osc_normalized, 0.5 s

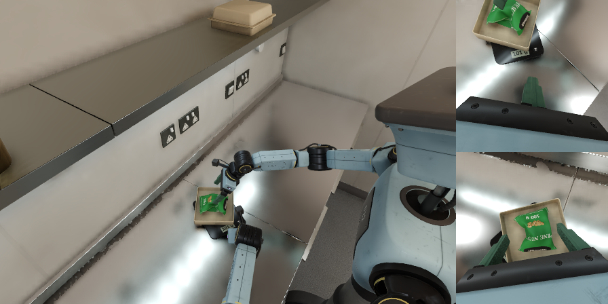R 605 -137 1036, 45 23 -87, 47 -88 1, 98. L 418 -6 1036, 28 -47 -84, -86 -51 0, 0. Camera 228 498 1917, 34 -66 -66, -88 -48 3

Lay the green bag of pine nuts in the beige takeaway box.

[-0.011, -0.012, 0.096, -0.001, -0.005, -0.001, -0.83, 0.000, 0.000, 0.000, 0.000, 0.000, 0.000, 1.00]
